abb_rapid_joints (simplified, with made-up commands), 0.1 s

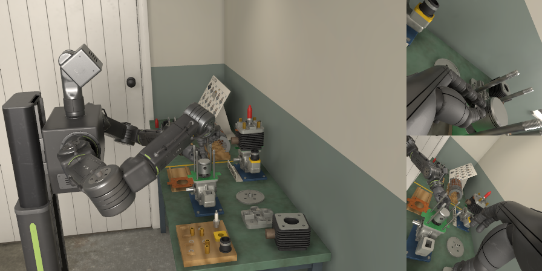R joints 107 75 -82 109 131 -64 -33, 450 -221 311, 12 29 -95, 36 88 31, 56, tips 13 5 105, 20 73 106, 5 73 106, -9 34 55, -18 33 51. L joints 35 52 -48 123 57 -25 108, 486 42 153, 1 -100 -5, -94 -2 34, 1, tips 12 -32 104, 20 -42 106, 5 -50 105, -9 -36 47, -18 -35 43. Torso joints 621. Base. Camera 236 -1392 776, 16 93 -34, 98 -18 -2
T_ROB_R: MoveAbsJ [107.0,75.0,-81.9,109.0,130.9,-63.5,-32.5], v10, fine, tool0;
T_ROB_R: g_MoveTo 55.7;
T_ROB_R: Set_thumb [12.8,5.0,104.8];
T_ROB_R: Set_index [20.3,73.2,105.7];
T_ROB_R: Set_middle [5.1,73.4,105.6];
T_ROB_R: Set_ring [-8.6,34.0,55.4];
T_ROB_R: Set_little [-18.2,32.6,50.5];
T_ROB_L: MoveAbsJ [35.0,52.2,-48.1,122.7,57.0,-25.1,108.5], v10, fine, tool0;
T_ROB_L: g_MoveTo 1.4;
T_ROB_L: Set_thumb [12.5,-32.0,104.2];
T_ROB_L: Set_index [19.8,-42.0,105.5];
T_ROB_L: Set_middle [5.2,-49.9,105.3];
T_ROB_L: Set_ring [-8.9,-35.9,47.2];
T_ROB_L: Set_little [-18.5,-35.4,43.0];
Set_torso [621.2];
Set_base [0.0,0.0,0.0];

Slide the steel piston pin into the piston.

T_ROB_R: g_MoveTo 55.8;
T_ROB_R: Set_thumb [12.8,4.7,104.8];
T_ROB_R: Set_index [20.2,73.0,105.7];
T_ROB_R: Set_middle [5.1,72.8,105.6];
T_ROB_R: Set_ring [-8.7,34.0,55.4];
T_ROB_R: Set_little [-17.9,32.5,50.5];
T_ROB_L: MoveAbsJ [34.6,50.8,-47.8,122.7,55.2,-26.1,109.3], v60, fine, tool0;
T_ROB_L: g_MoveTo 0.0;
T_ROB_L: Set_thumb [11.5,-37.0,103.2];
T_ROB_L: Set_index [19.8,-43.0,105.5];
T_ROB_L: Set_middle [5.2,-43.9,103.3];
T_ROB_L: Set_ring [-9.1,-36.0,46.9];
T_ROB_L: Set_little [-18.1,-35.5,43.1];
